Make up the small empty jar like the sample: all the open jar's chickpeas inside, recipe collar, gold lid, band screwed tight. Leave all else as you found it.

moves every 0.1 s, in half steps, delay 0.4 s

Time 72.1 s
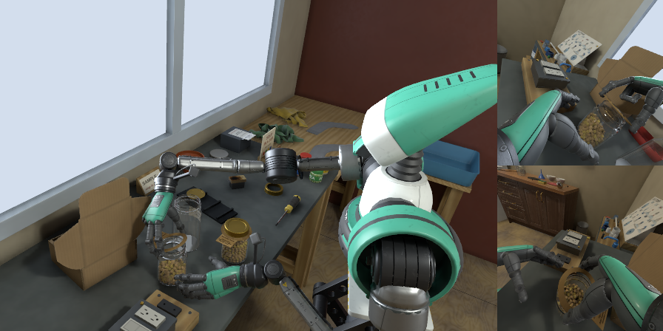C529 R465685458536591482453501412089t515494625i524597625m506599625r490542556l478541551e538640501 L483695444432538563568500573096t515512623i521394624m504394625r487393622l472396602e588693369

R507506495515500528500
R505506495513500529500
R505506495513498525500
R504506498510498519500
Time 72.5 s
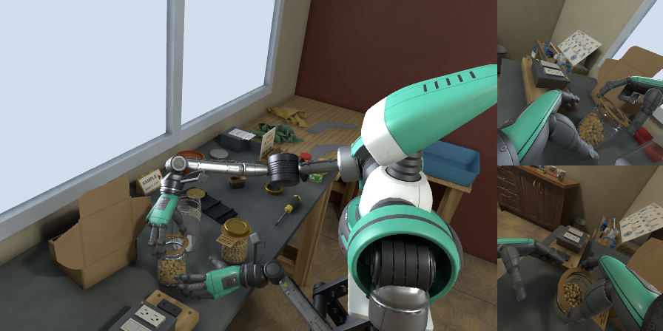C529 R466686457524596489453501412089t515494625i524597625m506599625r490542556l478541551e542648508 L483695444432538563568500573096t515512623i521394624m504394625r487393622l472396602e588693369

R502504498506500513500
hold
R500500500500500502500
hold
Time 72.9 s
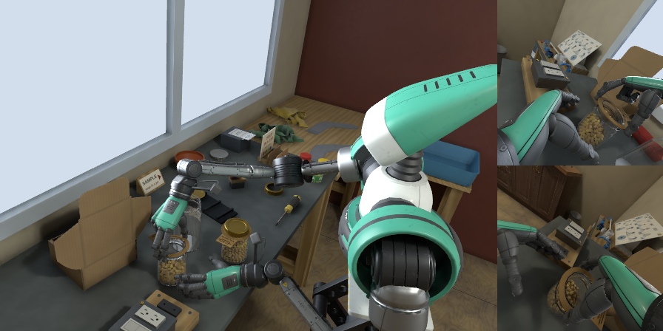C529 R466687457505600499453501412089t515494624i524597625m506598625r490542556l478541551e546653515 L483695444432537563568500573096t515512623i521394624m504394625r487393622l472396602e588693369

hold
Rt501506501i499495501m500499501r500501500
Rt500502500i500498500m500499500
Rt500499500i500501500m500501500r500499500
Rt500499500i500502500r500499500
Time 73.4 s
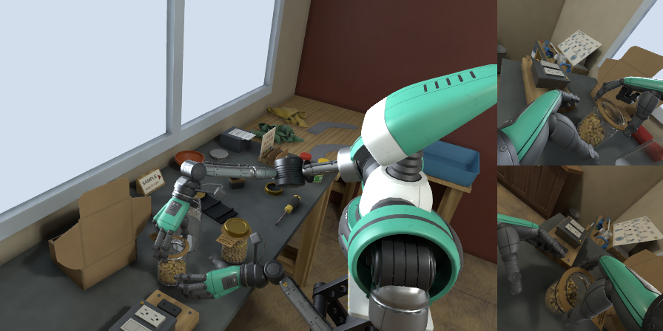C529 R466688457500600501453501412089t515494624i524597625m506598625r490542556l478541551e548654517 L483695444432538563568500573096t515512623i521394624m504394625r487393622l472396602e588693369

Rt500499500i500502500m500503500
Rt500499500i500503500m500503500
Rt500497499i500505500m500507500r500500501l500499501
Rt500497499i500506499r500498503l501498503
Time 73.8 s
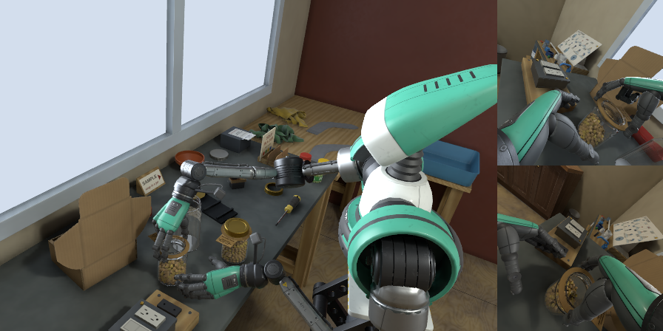C529 R466688457500600500453501412090t515492624i524597625m506598625r490542556l478541551e548654516 L483695444432538563568500573096t515512623i521394624m504394625r487393622l472396602e588693369

Rr500499506l501498505
Rr500499504
Rr500500503
Rr500500502l500500502
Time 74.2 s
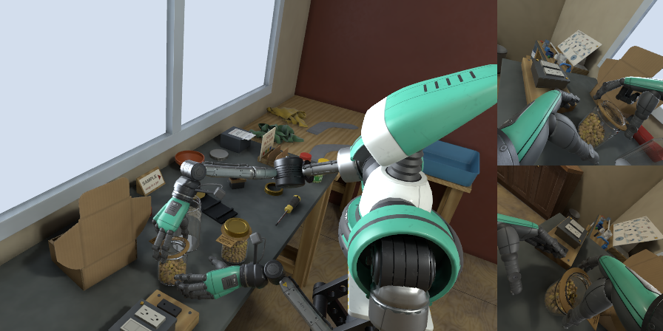C529 R466688457500600500453501412096t515490624i524602625m506602625r490542557l478541551e548654516 L483695444432537563568500573096t515512623i521394624m504394625r487393622l472396602e588693369

Rr500500502
Rr500500502l500500502
Rr500500502
Rr500500502l501500502
hold
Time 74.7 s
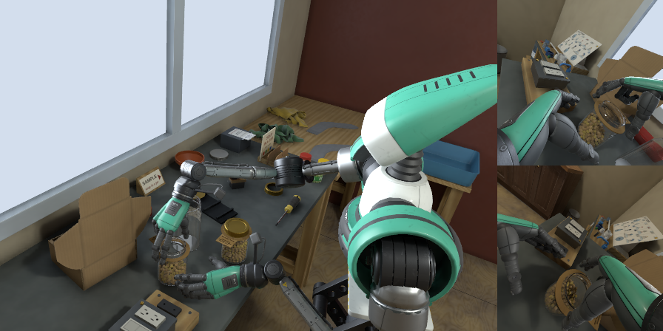C529 R466688457500600500453501412096t515488623i524606624m506606625r490540563l479539557e548654516 L483695444432538563568500573096t515512623i521394624m504394625r487393622l472396602e588693369

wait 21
R500494500
R500488500
R500474500500500502500
R502456502501502506500
R502434504498504514500
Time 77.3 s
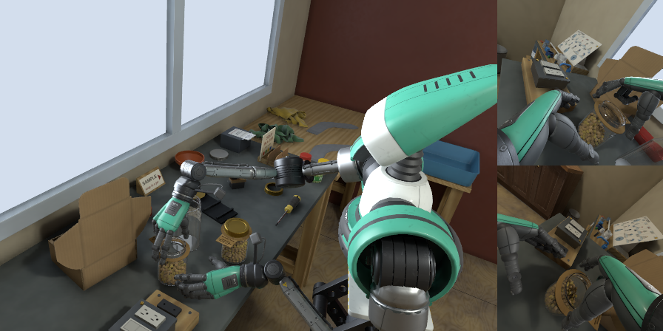C529 R466688457500600500453501412096t515488623i524606624m506606625r490540566l479539559e548654516 L483695444432538563568500573096t515512623i521394624m504394625r487393622l472396602e588693369

R505416507495506523500
R508404515490510537500
R509400521487514548500
R510404531486518556500
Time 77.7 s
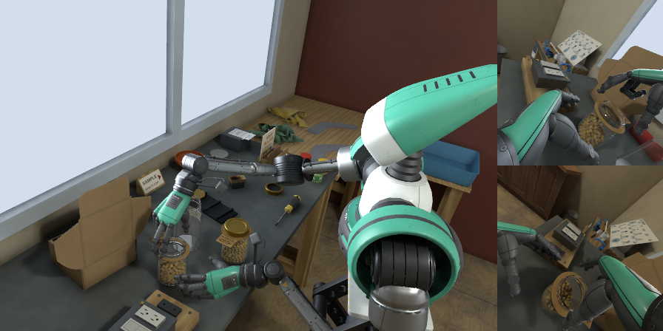C529 R466681457497600501452499412096t515488623i524606624m506606625r490540566l479539559e548653518 L483695444432538563568500573096t515512623i521394624m504394625r487393622l472396602e588693369

R511412539487518560500
R510424549489518558500
R509434561490520552500
R505448576490524539500
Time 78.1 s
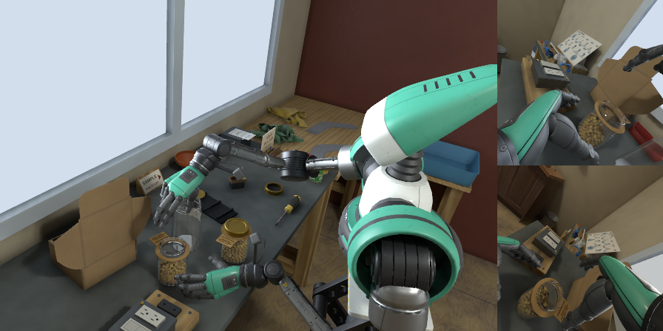C529 R466660461468595495448478417096t515488623i524606624m506606625r490540566l479539559e553653527 L483695444432537563568500573096t515512623i521394624m504394625r487393622l472396602e588693369

R502464590491524527500
R502484602492526515500
R501500611493526507500
R501516613494524503500
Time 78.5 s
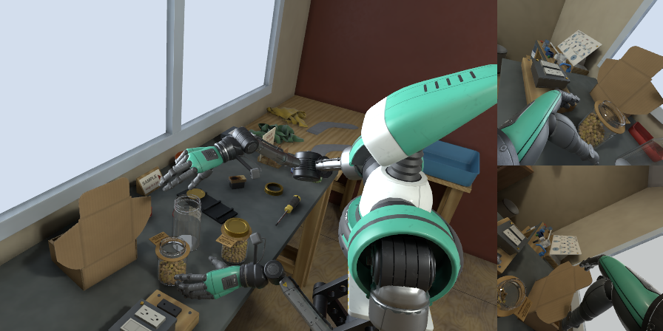C529 R467644472433574496451451428096t515488623i524606624m506606625r490540566l479539559e566659538 L483695444432537563568500573096t515512623i521394624m504394625r487393622l472396602e588693369

R501530611494524501500
R500544607494524501500
R502554604494522501500e555514510
R502562600494520501500e553516504
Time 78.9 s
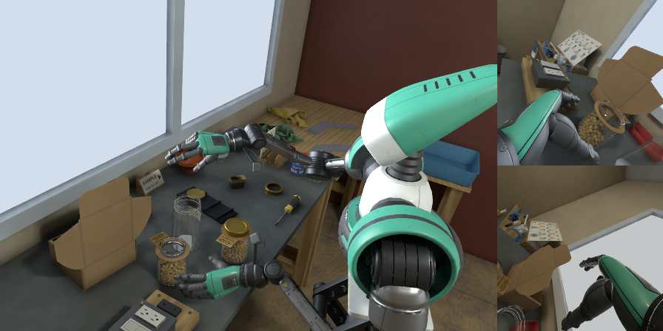C529 R467641495426567505444442441096t515488623i524606624m506606625r490540566l479539559e579660545 L483695444432537563568500573096t515512623i521394624m504394625r487393622l472396602e588693369

R501566597494520501500e546514501
R501568595494522499500
R500572591493522495500
R498574585490522485500
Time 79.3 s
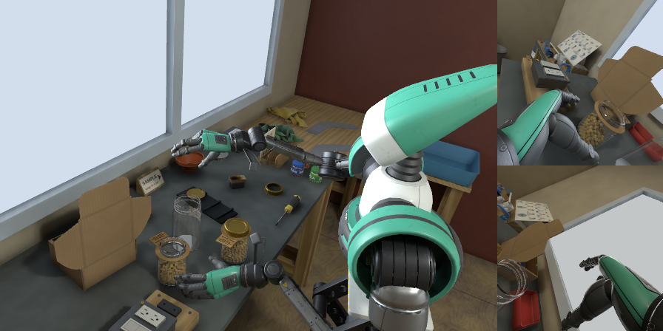C529 R468651518427567514436439453096t515488623i524606624m506606625r490540566l479539559e591662549 L483695444432538563568500573096t515512623i521394624m504394625r487393622l472396602e588693369

R497572579485520476500
R494568573481520462500
R494564567478520452500
R493558557476520446500
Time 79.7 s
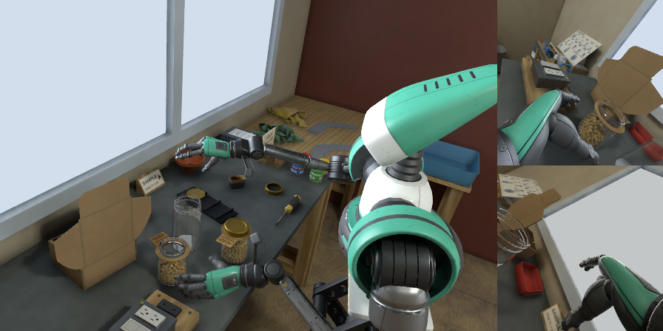C529 R468666538431569521428439467096t515488623i524606624m506606625r490540566l479539559e600664549 L483695444432537563568500573096t515512623i521394624m504394625r487393622l472396602e588693369

R491554547473520445500
R492546537476516448500
R495536529481514456500
R496524521486510467500
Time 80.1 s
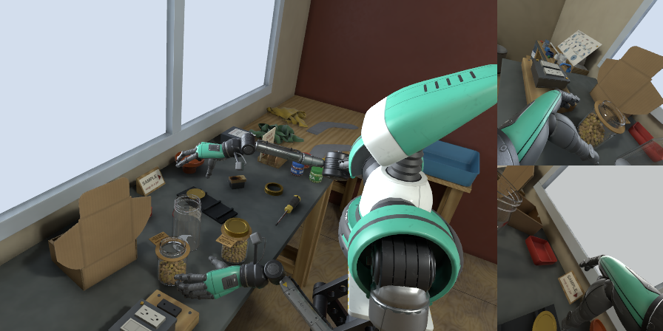C529 R468681553457589517410459487096t515488623i524606624m506606625r490540566l479539559e595662550 L483695444432538563568500573096t515512623i521394624m504394625r487393622l472396602e588693369

R497516512491508479500
hold
hold
R500498500500500500500
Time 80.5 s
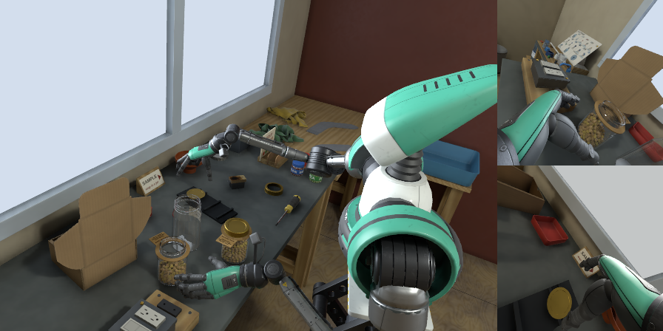C529 R468691560492600503400492502096t515488623i524606624m506606625r490540566l479539559e580658548 L483695444432538563568500573096t515512623i521394624m504394625r487393622l472396602e588693369

R500500500
hold
hold
hold
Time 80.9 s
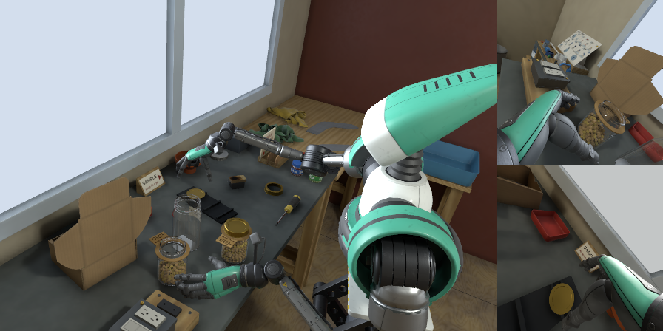C529 R468693561499600501400499504096t515488623i524606624m506606625r490540566l479539559e575656546 L483695444432538563568500573096t515512623i521394624m504394625r487393622l472396602e588693369

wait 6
R502510500t500510502i500492501m500495500
R504524500500502500500
R506544499500506500500i500493501m500495500
R508556499500506500500m500495500
R508558499500506500500i500499500m500495500
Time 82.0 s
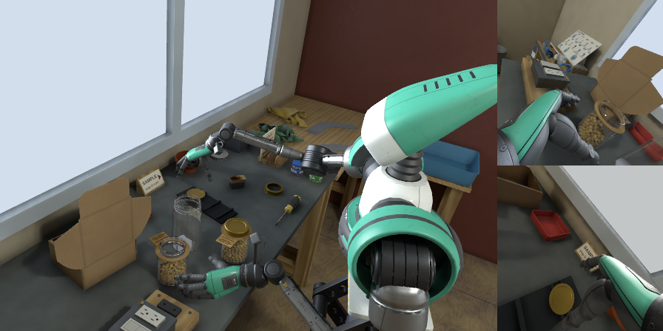C529 R468693561499600500400499504096t515488623i524606624m506606625r490540566l479539559e575656546 L483695444432538563568500573096t515512623i521394624m504394625r487393622l472396602e588693369

R504548500500504500500t500503500i500498500m500499500
R502534500t500500499i500500499m500499500
R502526500t500504500i500498500m500497500
R502520500t500498500i500501500m500499500
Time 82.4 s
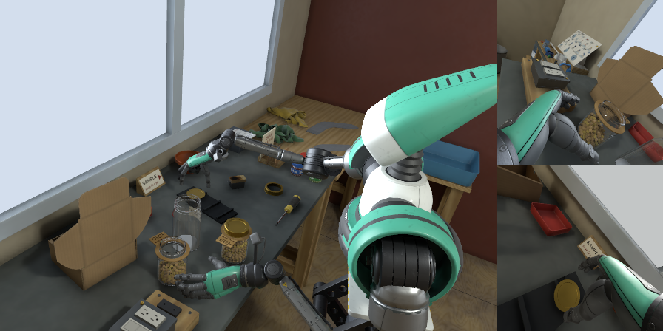C529 R469701561499600500400499507086t515497625i524597626m506600625r490540566l479539559e576659545 L483695444432538563568500573096t515512623i521394624m504394625r487393622l472396602e588693369

R500516500
R500510500
R500508498
hold
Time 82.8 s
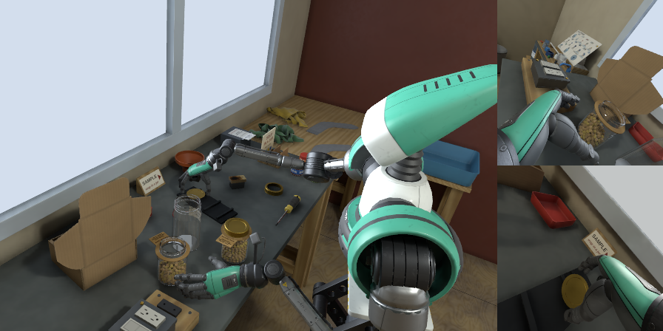C529 R470709561499600500400499509082t515499624i524595625m506597625r490540566l479539559e577661544 L483695444432538563568500573096t515512623i521394624m504394625r487393622l472396602e588693369

hold
R500496500t500502500i500497500m501498500
R500492500t500503500i500498500
Rt501510501i500495501m500494500r500500498l500500498
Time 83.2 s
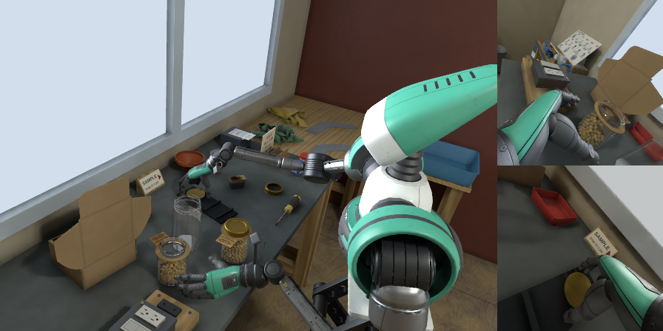C529 R470712561499600500400499509084t515497625i524596625m506596625r490540566l479539559e577662543 L483695444432538563568500573096t515512623i521394624m504394625r487393622l472396602e588693369

Rt501517501i499492501m500491500r500500497l500500497
Rt500499500i500501500m500501500r500500501l500500501
R500498500t500493499i500503499m500503500r500500502l500500502
Rt499490498m500504500
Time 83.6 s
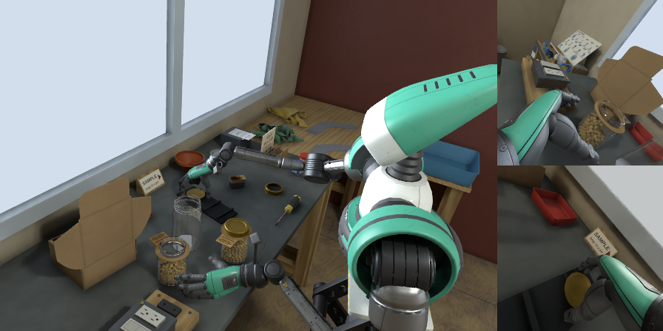C529 R470712561499600500400499509081t515499625i524594625m506595625r490540566l479539559e577662543 L483695444432538563568500573096t515512623i521394624m504394625r487393622l472396602e588693369

Rt500496499m500501500
hold
hold
Rt500506500i500494500m500495500
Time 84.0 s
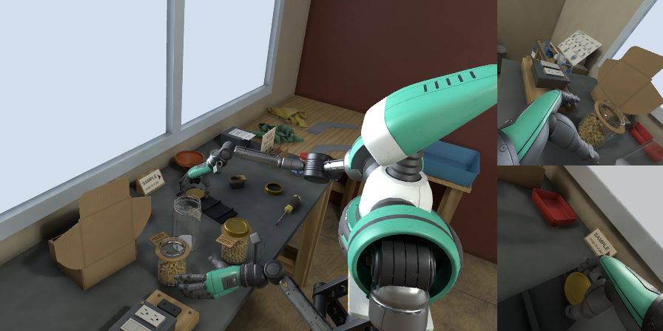C529 R470711561499600500400499509074t515503625i524593626m506593625r490540566l479539559e577662543 L483695444432537563568500573096t515512623i521394624m504394625r487393622l472396602e588693369

hold
Rt500506500i500494500m500495500
Rt500506500i500495500m500495500
Rt500501500i500499500m500499500
Rt500505500i500498500m500498499r500500499l500500499
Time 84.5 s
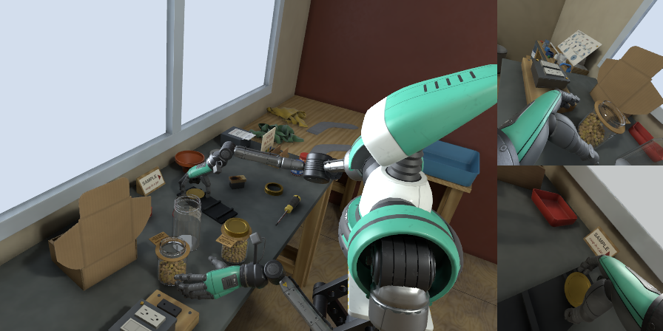C529 R470711561499600500400499509074t515502624i524590625m506591625r490540566l479539560e577662543 L483695444432538563568500573096t515512623i521394624m504394625r487393622l472396602e588693369

Rr500500497l500500498
Rt500506500i500497500m500497500l501500497
Rr500500497
Rl501501498
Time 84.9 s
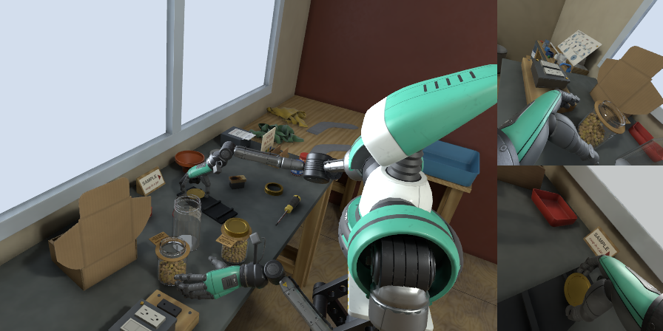C529 R470711561499600500400499509067t515505624i524587625m506589625r490540566l479539560e577662543 L483695444432538563568500573096t515512623i521394624m504394625r487393622l472396602e588693369

Rr500501498
hold
hold
R500494500
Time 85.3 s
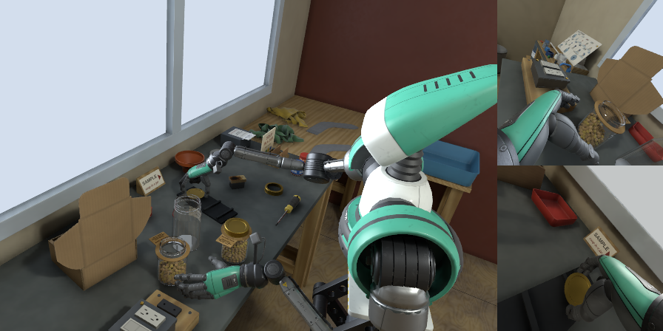C529 R470711561499600500400499509066t515506624i524586625m506589625r490540563l479539557e577662543 L483695444432538563568500573096t515512623i521394624m504394625r487393622l472396602e588693369

R500488500
R500474500
R500460500500500502500
R502442496503500508500
R503430494508500517500
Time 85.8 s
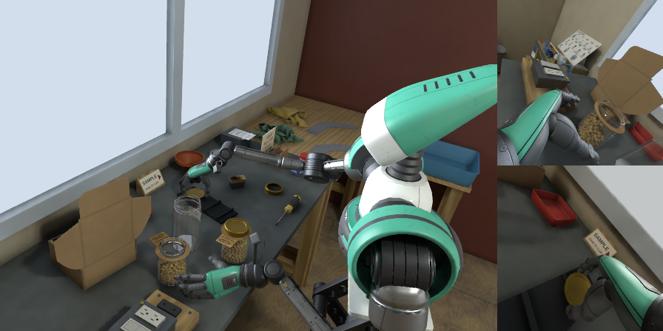C529 R470710561499600500400499509066t515506624i524586625m506589625r490541561l479540556e577662543 L483695444432538563568500573096t515512623i521394624m504394625r487393622l472396602e588693369

R504420485514496531500
R506414479519494544500
R508410467522494554500
R507410455523492562500
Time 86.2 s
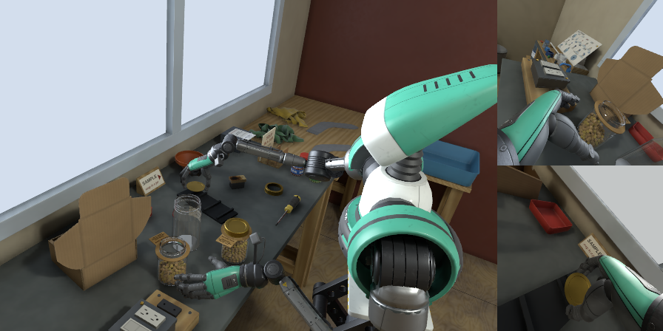C529 R470701560495600502401495509066t515506624i524586625m506589625r490541561l479540556e578660545 L483695444432538563568500573096t515512623i521394624m504394625r487393622l472396602e588693369

R503410441521490560500
R500412432516490554500
R497416420509490541500
R494420414503490530500
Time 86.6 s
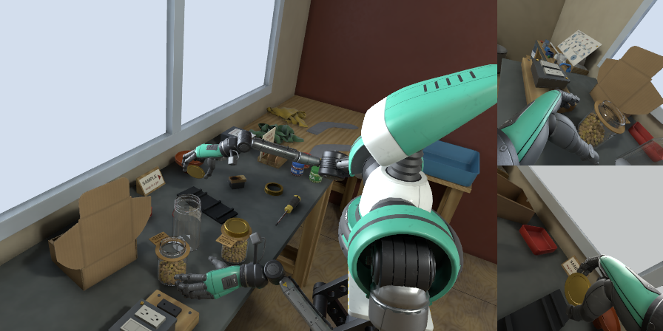C529 R470682555462591516408461502066t515506624i524586625m506589625r490541561l479540556e592661550 L483695444432537563568500573096t515512623i521394624m504394625r487393622l472396602e588693369

R491422406500490516500
R490430398497490506500
R489438392496488502500
R489448387496486502500
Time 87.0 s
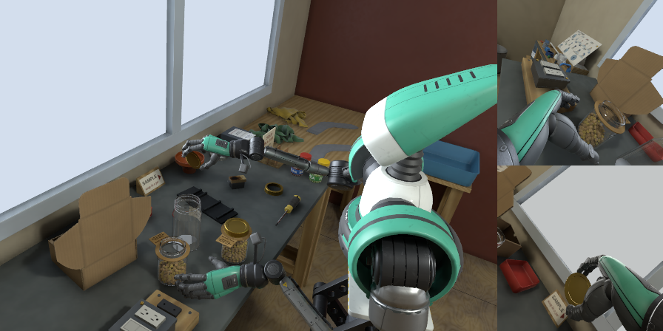C529 R469663540432570520427432491066t515506624i524586625m506589625r490541561l479540556e600668546 L483695444432537563568500573096t515512623i521394624m504394625r487393622l472396602e588693369

R488460383494486501500
R490470380494488501500
R490484380494488501500
R488496381494486499500
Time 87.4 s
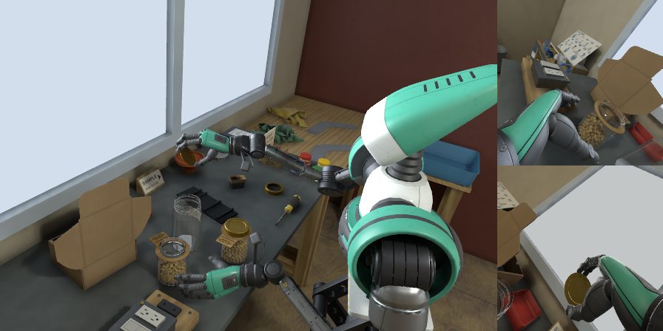C529 R466648519427567514432428486066t515506624i524586625m506589625r490541561l479540556e591672541 L483695444432538563568500573096t515512623i521394624m504394625r487393622l472396602e588693369

R489512387495486489500
R488524395495488478500
R485538409498488464500
R485546425500490450500
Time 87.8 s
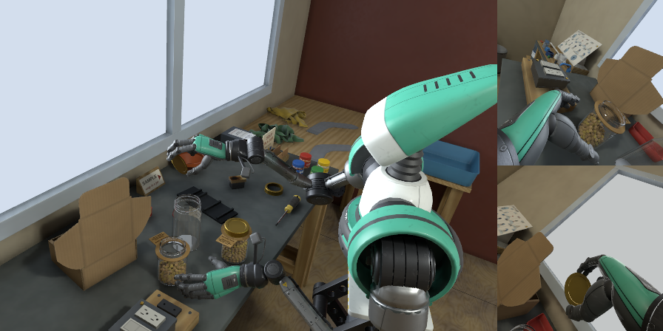C529 R464644493426567504433428483066t515506624i524586625m506589625r490541561l479540556e579675531 L483695444432538563568500573096t515512623i521394624m504394625r487393622l472396602e588693369

R485556441503492437500
R486562453506492433500e426440472
R490560465507492439500e436430489
R491554479508494449500e447432498
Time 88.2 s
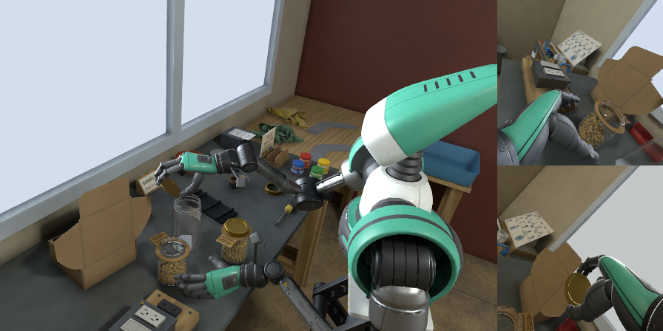C529 R461650471441581496422442479066t515506624i524586625m506589625r490541561l479540556e567675520 L483695444432537563568500573096t515512623i521394624m504394625r487393622l472396602e588693369

R495542489506496461500e464444500
R497528494503498475500e476460501
R498512498501500490500e490480503
hold
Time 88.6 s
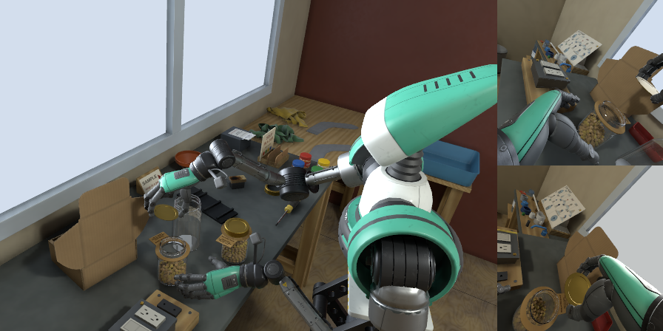C529 R460664462483599498405483472066t515506624i524586625m506589625r490541561l479540556e552663514 L483695444432537563568500573096t515512623i521394624m504394625r487393622l472396602e588693369

R502500500500500500500
hold
hold
R504506496
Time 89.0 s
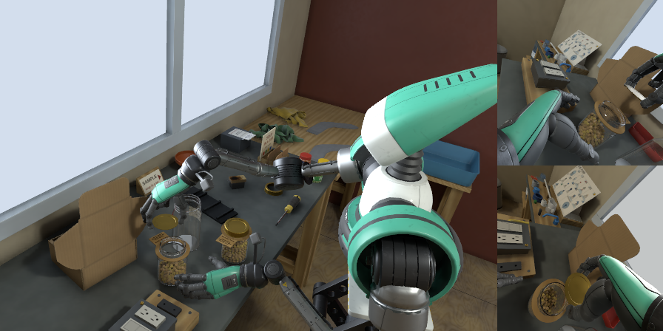C529 R460670461499600500404499471066t515506624i524586625m506589625r490541561l479540556e547654514 L483695444432538563568500573096t515512623i521394624m504394625r487393622l472396602e588692369

R509516491
R518530486
R524540483500500498500
R522542483
R516540486
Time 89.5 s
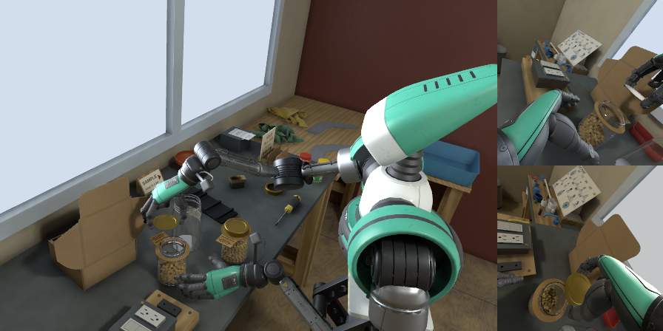C529 R460670460499600500404499471066t515506624i524586625m506589625r490541561l479540556e547654514 L483695444432538563568500573096t515512623i521394624m504394625r487393622l472396602e588693369

R509534491
R504526496
R502520498
R502514500
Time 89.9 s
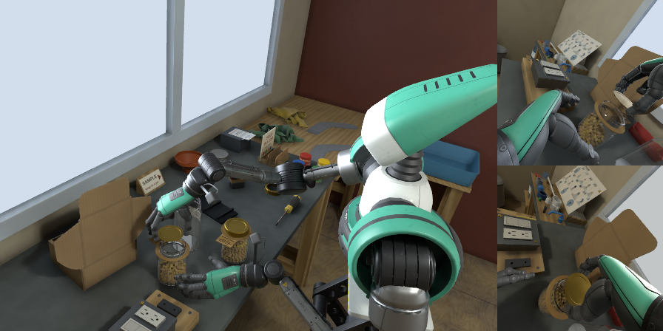C529 R465677457500600500404500471066t515506624i524586625m506589625r490541561l479540556e550659514 L483695444432538563568500573096t515512623i521394624m504394625r487393622l472396602e588693369

R500510500
R500506500
hold
hold
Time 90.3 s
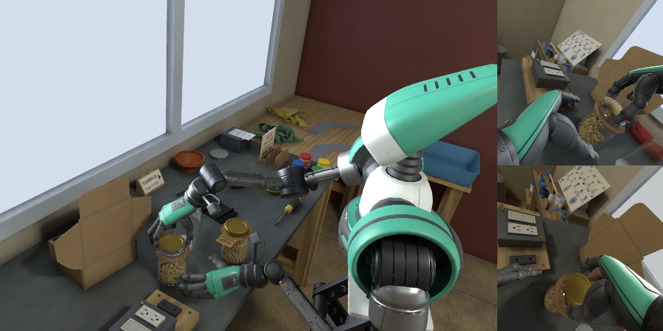C529 R466684456500600500404500471066t515506624i524586625m506589625r490541561l479540556e552662514 L483695444432538563568500573096t515512623i521394624m504394625r487393622l472396602e588693369

hold
R498502502
R498502504
R496504504
